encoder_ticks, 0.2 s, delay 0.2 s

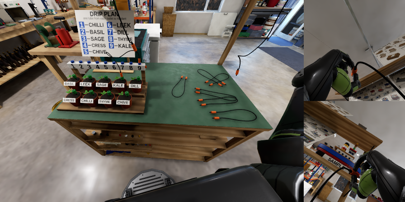R joints 105 56 -4 32 77 -57 -56, 538 -681 561, 95 -3 -31, 31 2 95, 1, tips 16 34 107, 20 55 108, 7 45 63, -10 43 56, -22 42 51. L joints 144 37 -95 77 26 -23 88, 536 132 775, 92 -38 0, 0 0 -100, 2, tips 19 -34 106, 19 -56 108, 6 -45 63, -11 -43 56, -22 -42 50. Torso joints 376. Base. Camera 99 -19 493, 65 -14 -74, -21 -98 0
3247,2684,2000,2411,2922,1403,1409,1,16,34,107,20,55,108,7,45,63,-10,43,56,-22,42,51,3682,2470,967,2924,2338,1785,3044,2,19,-34,106,19,-56,108,6,-45,63,-11,-43,56,-22,-42,50,376,0,0,2048

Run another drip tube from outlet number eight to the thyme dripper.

3247,2684,2000,2411,2922,1403,1410,0,18,45,102,21,42,98,7,45,63,-10,44,55,-22,42,51,3682,2470,967,2924,2339,1785,3044,0,19,-41,103,21,-47,103,6,-45,63,-11,-43,56,-22,-42,51,376,0,0,2048
